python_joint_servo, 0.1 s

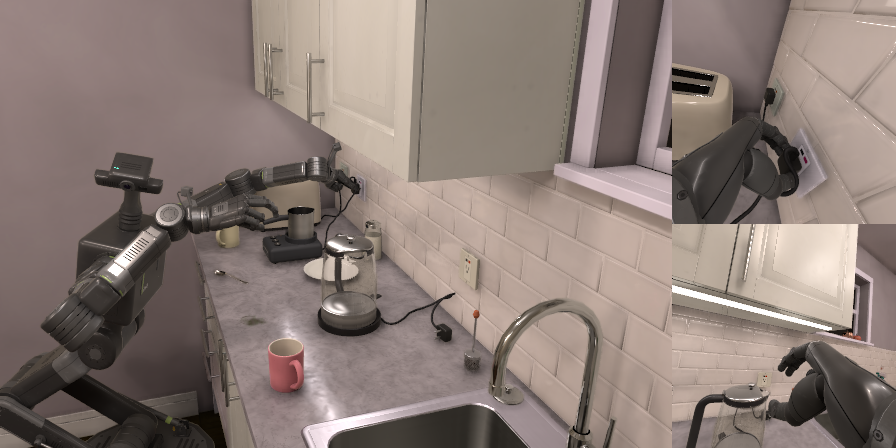R joints 134 73 -80 120 -123 49 -99, 527 -250 322, 74 46 -49, 64 -24 73, 44, tips 15 17 124, 24 76 125, 6 77 125, -10 41 65, -22 39 60. L joints 125 44 -98 61 40 -91 143, 698 525 189, 76 31 -57, 40 -92 4, 30, tips 13 -23 124, 23 -67 126, 7 -68 126, -10 -43 56, -22 -42 51. Torso joints 157. Base. Camera 806 -1613 800, -8 94 -33, 100 8 0
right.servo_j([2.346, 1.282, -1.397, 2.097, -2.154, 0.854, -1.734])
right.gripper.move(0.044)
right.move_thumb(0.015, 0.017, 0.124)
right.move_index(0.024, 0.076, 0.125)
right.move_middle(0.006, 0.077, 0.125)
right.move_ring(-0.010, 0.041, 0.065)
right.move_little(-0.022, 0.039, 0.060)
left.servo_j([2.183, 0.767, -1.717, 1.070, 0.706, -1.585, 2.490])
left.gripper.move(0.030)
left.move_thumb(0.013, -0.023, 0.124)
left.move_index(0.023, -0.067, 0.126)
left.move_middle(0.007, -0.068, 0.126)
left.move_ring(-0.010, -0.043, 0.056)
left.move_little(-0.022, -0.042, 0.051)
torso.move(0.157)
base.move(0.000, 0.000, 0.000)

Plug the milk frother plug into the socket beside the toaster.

right.servo_j([2.345, 1.279, -1.398, 2.094, -2.157, 0.853, -1.733])
right.move_little(-0.021, 0.039, 0.059)
left.servo_j([2.166, 0.732, -1.711, 0.982, 0.707, -1.535, 2.457])
left.gripper.move(0.015)
left.move_thumb(0.019, -0.061, 0.110)
left.move_index(0.021, -0.047, 0.119)
left.move_middle(0.005, -0.048, 0.117)
left.move_ring(-0.010, -0.043, 0.055)
